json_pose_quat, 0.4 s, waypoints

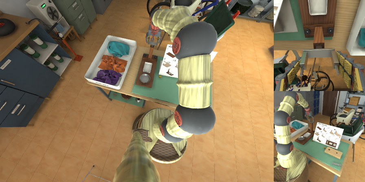R 766 118 1068, 41 -6 -91, 14 99 -1, 91. Base. Camera 33 198 1676, 36 3 -93, 9 -100 0
{"arm": {"position": [0.766, 0.118, 1.068], "rotation": [0.211, 0.067, 0.975, -0.017], "gripper": 0.091}, "base": [0.000, 0.000, 0.000]}

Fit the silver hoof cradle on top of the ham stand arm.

{"arm": {"position": [0.767, 0.118, 1.056], "rotation": [0.212, 0.067, 0.975, -0.018], "gripper": 0.082}}
